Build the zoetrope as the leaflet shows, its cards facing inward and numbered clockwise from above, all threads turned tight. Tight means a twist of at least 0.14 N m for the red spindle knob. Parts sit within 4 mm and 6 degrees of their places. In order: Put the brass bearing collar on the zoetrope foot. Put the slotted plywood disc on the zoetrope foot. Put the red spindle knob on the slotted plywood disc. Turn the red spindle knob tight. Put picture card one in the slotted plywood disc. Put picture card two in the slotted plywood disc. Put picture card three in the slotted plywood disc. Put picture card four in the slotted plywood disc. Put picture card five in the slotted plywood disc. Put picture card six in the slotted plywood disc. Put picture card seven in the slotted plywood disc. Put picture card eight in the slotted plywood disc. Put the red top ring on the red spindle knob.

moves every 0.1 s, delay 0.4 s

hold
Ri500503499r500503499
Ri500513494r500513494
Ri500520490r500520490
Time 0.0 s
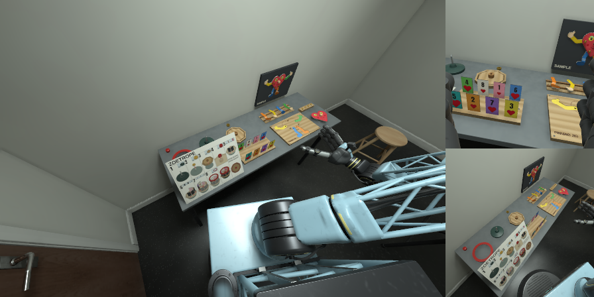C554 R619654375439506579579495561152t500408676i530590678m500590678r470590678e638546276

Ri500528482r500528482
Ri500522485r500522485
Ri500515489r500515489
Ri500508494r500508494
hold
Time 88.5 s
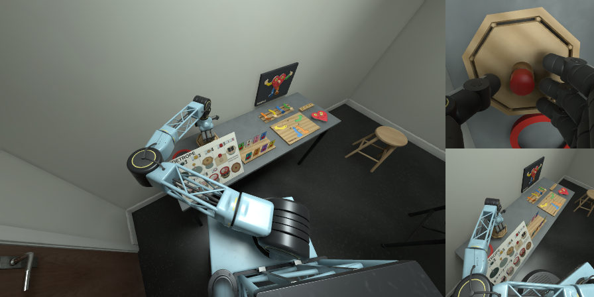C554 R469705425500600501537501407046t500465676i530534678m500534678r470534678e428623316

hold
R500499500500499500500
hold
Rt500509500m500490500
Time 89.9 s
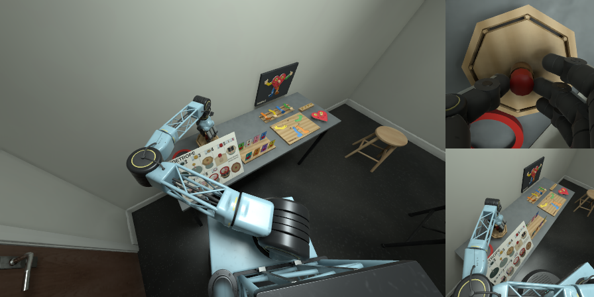C554 R469704425500600501583500445025t500477677i530534678m500525677r470534678e428623316

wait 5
R501498500
hold
hold
R501499500500502500500
R501499500500504500500
R501500501500509500500
R501500501500513501500t500500501e500502500
R501500501500516501500
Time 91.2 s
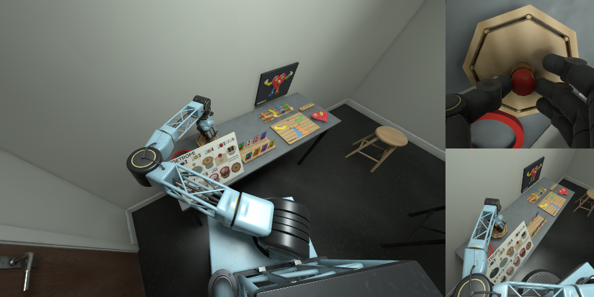C554 R468704425500600501583500445024t500479676i530534678m500527677r470534678e428623316

R501500501501518500500
R499500501500519500500t500504499e500501500
R498500501500518500500t500506497
R499500501500516501500t500509496
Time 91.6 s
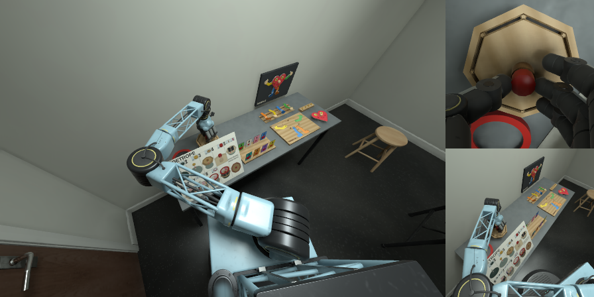C554 R468704425501600500578500438024t500479676i530534678m500527677r470534678e428623316

R498500501500513501500e500500500
R498500501500511500500
R498499501500510500500t500503499
Rt500504499
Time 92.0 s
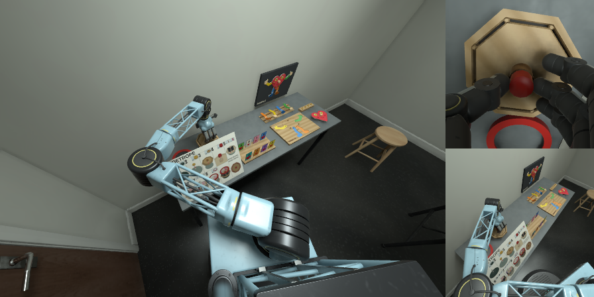C554 R469705425501600500560500420025t500476677i530534678m500525676r470534678e428624317

R498499500500503500500t500505499
R498499500t500508499
Rt500510498
R498499500500501501500t500511497
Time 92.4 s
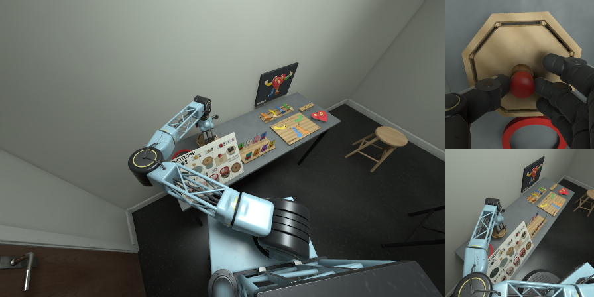C554 R469705425501600500544500410024t500478676i530534678m500525676r470534678e428624317

R498499500500507501500e500501500
R498499500500513500500
R498499500500516500500
R498499500500515500500e500500500
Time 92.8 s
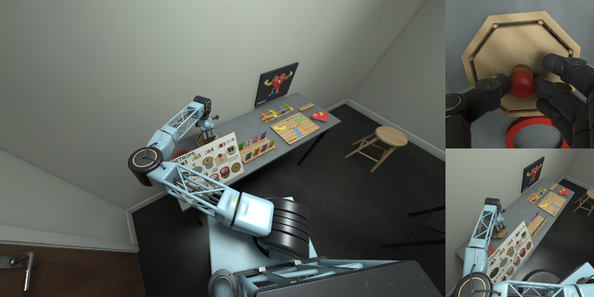C554 R469705425501600500542500409024t500478677i530534678m500525676r470534678e428624317

R499499501500510500500
hold
Rt500501498
R498499500
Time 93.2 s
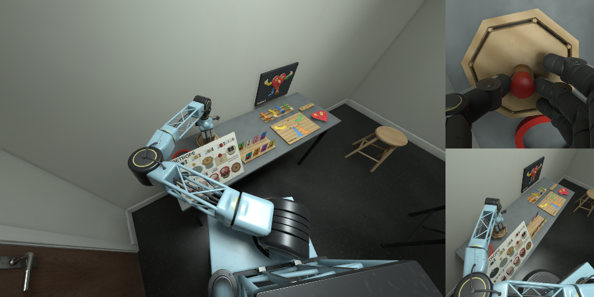C554 R469705425501600500531500405024t500478677i530534678m500525677r470534678e428623317

Rm500488496
Rt500502500m500496499
Rt500502501m500501500
Rt500501501i500501500m500501500r500501500
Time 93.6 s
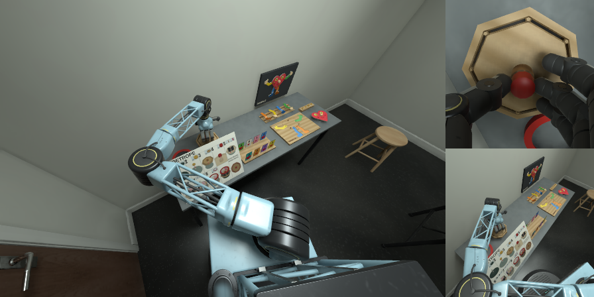C554 R469705426501600500520500402024t500479677i530534678m500526677r470534678e428624317

Rt500500501i500502500m500501500r500502500
Rt500499500
Rt500497500i500503500m500502500r500503500
Ri500502500r500502500
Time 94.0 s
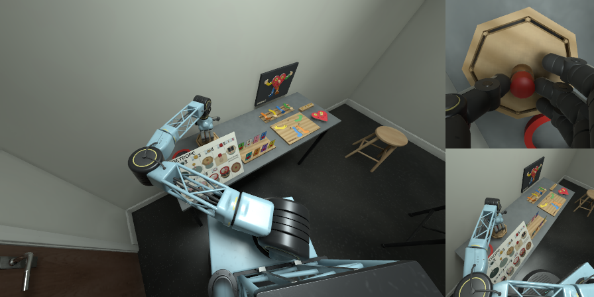C554 R469705425501600500520500402027t500477677i530534678m500527677r470534678e428624317

Ri500501500r500501500
Ri500499500r500499500
R501499500t500497499i500497500r500498500
R501495500500500501500t500495499i500496500m500500501r500497500
R501490500500499501500t500495499i500496500r500496500
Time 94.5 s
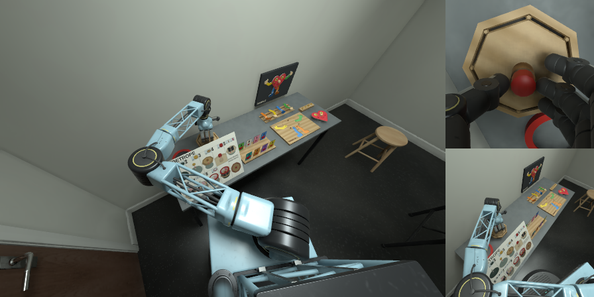C554 R469705426501600500520500402031t500475677i530537678m500530677r470536678e428624317

R500485500500494501500i500497500m500499501e500494500
R500482499500487500500i500497500m500498500r500497500
R500481499500474500500i500497500r500497500e500490499
R501482500500463500500i500497500m500499500r500497500e501487500
R501484500500458499500r500497500e501488500
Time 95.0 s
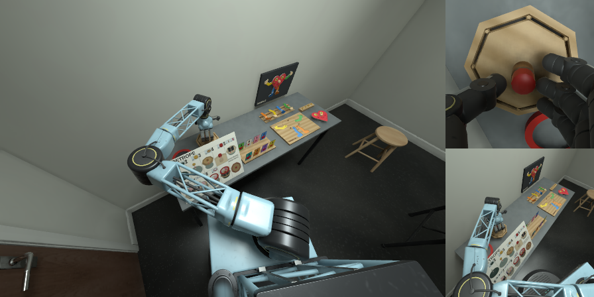C554 R469703426500600500520500402036t500471676i530534678m500530678r470534678e429622317

R500486500500457499500e500490498
R500489500500457499500i500499500e500491498
R500491500500457500500e501493501
R501493500500457500500e501492500
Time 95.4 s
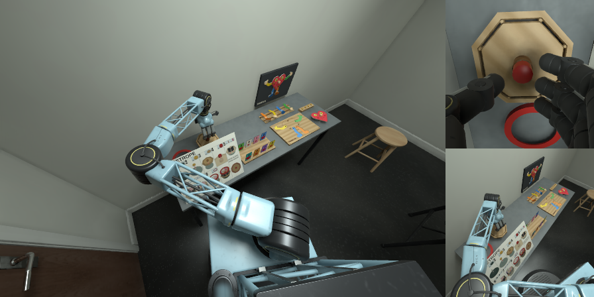C554 R469696425499600500552501415036t500469676i530530678m500529678r470530678e429619317

R501494500500457499500e501492500
R500496500500458499500e501492500
R500497500500465500500e501495501
R500498500500474500500
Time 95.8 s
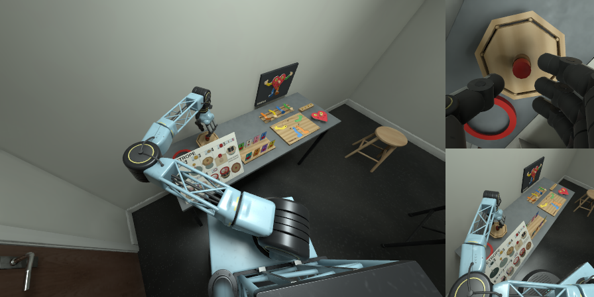C554 R469692425500600500589500454036t500469676i530529678m500529678r470529678e429615316

R501498500500485500500
R500499500
hold
hold
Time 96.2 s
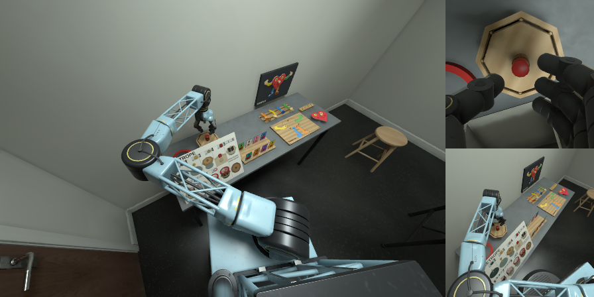C554 R469689425499600500598501517036t500469676i530529678m500529678r470528678e429612316

hold
hold
hold
R500501500
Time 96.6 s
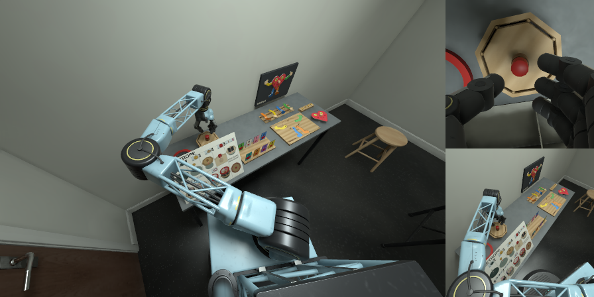C554 R469689425499600500595501530036t500469676i530529678m500529678r470528678e429611317

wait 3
Re500497499
R501500500e503482500
Re507467502
Re509461502
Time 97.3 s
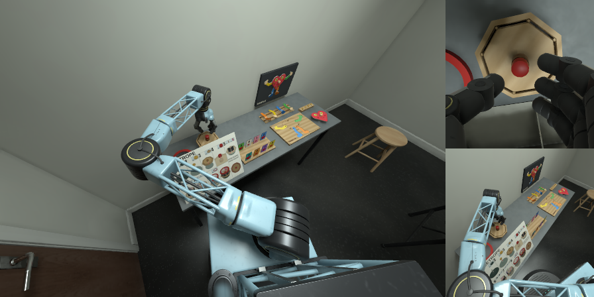C554 R469689426499600500595501530036t500469676i530529678m500529678r470528678e429611317

R501499500e511461503
Re512463503
Re513466504
Re515466505
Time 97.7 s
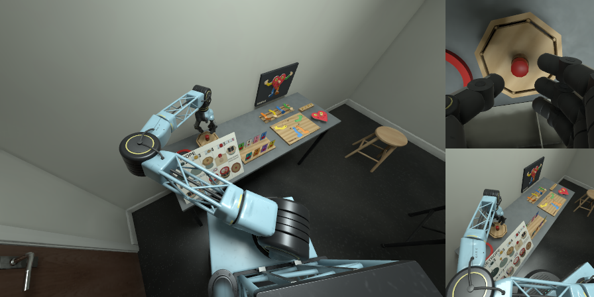C554 R469689425499600500595501530036t500469676i530529678m500529678r470528678e431604317

R500499500e516466505
R501499501e517468506
Re518470507
Re519471507
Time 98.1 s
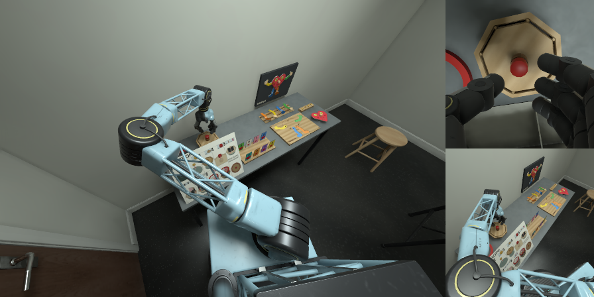C554 R469690425499600500595501530036t500469676i530529678m500529678r470528678e436589319

Re520472507
Re521473508
R501500500e522475509
Re522477509
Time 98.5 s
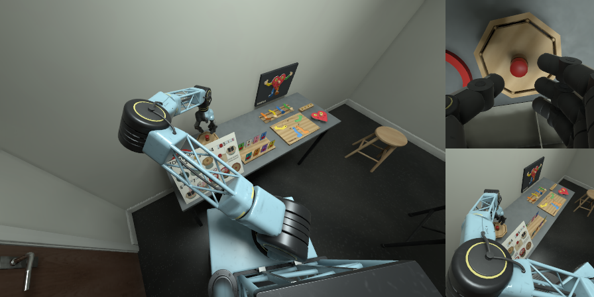C554 R469690425499600500595501530036t500469676i530529678m500529678r470528678e443576321

Re522479509
Re522480509
Re522481509
R501499501500501500500e522482510
